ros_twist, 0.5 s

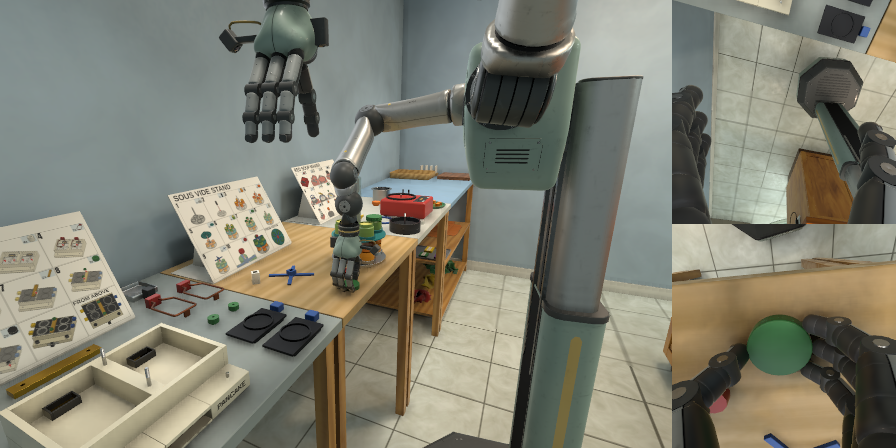R 421 -32 17, 0 1 -100, 18 98 1, 53, tips 0 -39 145, 23 24 146, 0 32 146, -23 21 147. L 366 424 461, 0 0 -100, 0 -100 0, 126, tips 0 76 145, 23 -74 147, 0 -74 147, -23 -74 147. Base. Camera 149 901 466, 30 -91 -27, -95 -31 -2

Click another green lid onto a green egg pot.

right_twist: {linear: {x: 0.000, y: -0.001, z: 0.034}, angular: {x: 0.00, y: 0.00, z: 0.00}}
right_gripper: {position: 0.034}
right_thumb: {thumb_x: 0.000, thumb_y: 0.043, thumb_z: -0.015}
right_index: {index_x: 0.000, index_y: -0.026, index_z: -0.008}
right_middle: {middle_x: 0.000, middle_y: -0.026, middle_z: -0.006}
right_ring: {ring_x: 0.000, ring_y: -0.023, ring_z: -0.008}
left_twist: {linear: {x: 0.000, y: 0.000, z: 0.000}, angular: {x: 0.00, y: 0.00, z: 0.00}}
left_gripper: {position: 0.126}
left_thumb: {thumb_x: 0.000, thumb_y: 0.000, thumb_z: 0.000}
left_index: {index_x: 0.000, index_y: 0.000, index_z: 0.000}
left_middle: {middle_x: 0.000, middle_y: 0.000, middle_z: 0.000}
left_ring: {ring_x: 0.000, ring_y: 0.000, ring_z: 0.000}
cmd_vel: {linear: {x: 0.000, y: 0.000}, angular: {z: 0.000}}
